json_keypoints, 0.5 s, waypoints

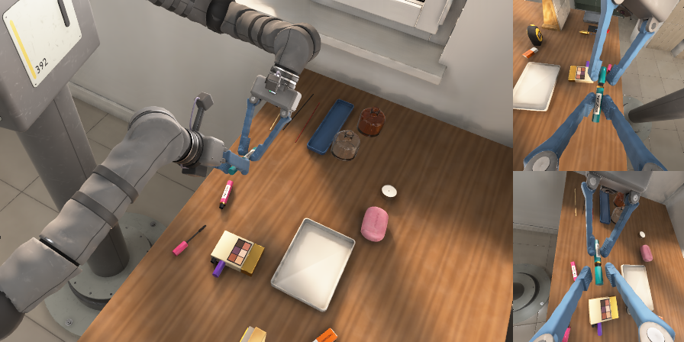R 501 -48 971, 39 52 -76, 91 -9 40, 28. L 518 8 957, -18 -68 -71, -97 26 0, 13. Camera 668 -603 1700, -13 60 -79, 96 28 6
{"right": {"points": [454.1, -110.1, 1062.4, 478.8, -46.1, 961.0, 522.7, -50.3, 980.5]}, "left": {"points": [540.1, 89.7, 1042.4, 502.3, 11.9, 957.5, 534.3, 3.4, 957.5]}}

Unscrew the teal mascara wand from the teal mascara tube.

{"right": {"points": [450.3, -56.6, 1081.6, 479.1, -40.9, 963.7, 522.8, -45.4, 983.7]}, "left": {"points": [540.1, 89.9, 1042.3, 508.6, 10.4, 957.5, 528.0, 5.2, 957.5]}}
